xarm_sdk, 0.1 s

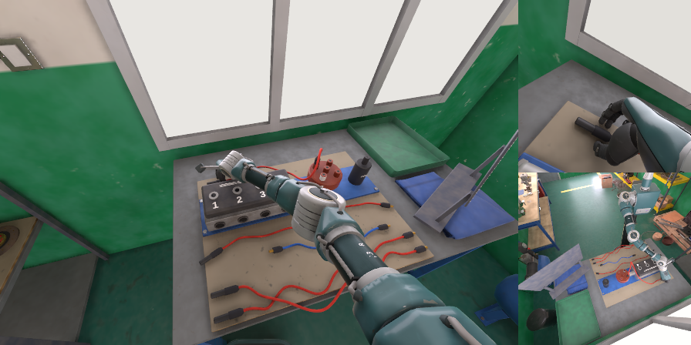R 684 157 28, -3 19 -98, 97 25 2, 31, tips 15 24 124, 24 69 125, 6 70 125, -10 41 66, -21 39 59. Base. Camera 134 -1 681, 67 0 -74, -1 -100 0
arm.set_servo_cartesian([683.7, 156.9, 28.4, 178.7, -11.1, 104.5])
arm.set_gripper_position(276)
arm.move_thumb(14.8, 23.5, 123.9)
arm.move_index(23.9, 69.3, 124.8)
arm.move_middle(6.1, 70.1, 125.5)
arm.move_ring(-9.5, 40.6, 65.6)
arm.move_little(-21.3, 38.5, 59.2)
base.move(0.0, 0.0, 0.0)

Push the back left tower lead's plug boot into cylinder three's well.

arm.set_servo_cartesian([684.2, 155.7, 26.6, 178.8, -11.1, 104.4])
arm.set_gripper_position(205)
arm.move_thumb(14.8, 27.4, 123.9)
arm.move_index(23.9, 66.4, 124.8)
arm.move_middle(6.2, 65.1, 125.3)
arm.move_ring(-9.5, 40.3, 65.0)
arm.move_little(-21.2, 38.6, 59.2)
base.move(-0.1, 0.2, 0.0)
